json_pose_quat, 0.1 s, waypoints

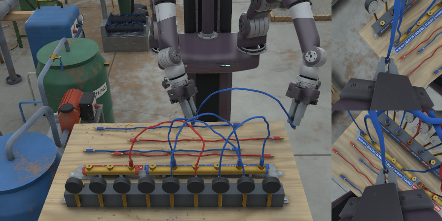R 524 -59 213, 32 33 -89, 79 -61 6, 11. L 544 287 210, 37 -26 -89, -76 -64 -13, 13. Base. Camera 1736 -16 1084, -82 -9 -57, -7 100 -5
{"right": {"position": [0.524, -0.059, 0.213], "rotation": [0.077, -0.868, -0.436, -0.225], "gripper": 0.011}, "left": {"position": [0.544, 0.287, 0.210], "rotation": [0.038, 0.876, -0.424, 0.227], "gripper": 0.013}, "base": [0.000, 0.000, 0.000]}

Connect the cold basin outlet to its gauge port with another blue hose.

{"right": {"position": [0.531, -0.038, 0.209], "rotation": [0.089, -0.866, -0.427, -0.244], "gripper": 0.000}, "left": {"position": [0.557, 0.287, 0.208], "rotation": [0.050, 0.877, -0.406, 0.251], "gripper": 0.000}}
